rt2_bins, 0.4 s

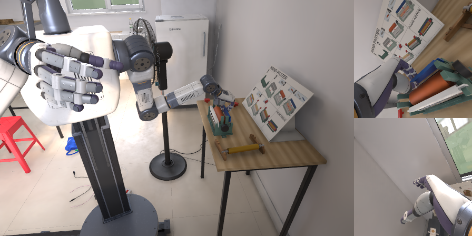R 473 84 581, 42 88 -22, 91 -38 19, 96, tips 15 -12 123, 21 106 124, 4 106 125, -13 107 122, -28 104 102. L -19 695 105, -30 18 -94, -31 -95 -8, 7, tips 14 -35 124, 23 -56 125, 5 -57 125, -10 -43 56, -22 -42 51. Camera 798 62 685, -78 32 -53, 40 92 -3

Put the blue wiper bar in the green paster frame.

0 128 128 128 128 128 128 0 128 128 128 128 128 128 128 128 128 128 128 128 128 128 128 128 129 122 128 128 128 255 128 128 128 128 128 128 128 129 127 128 128 128 128 128 128
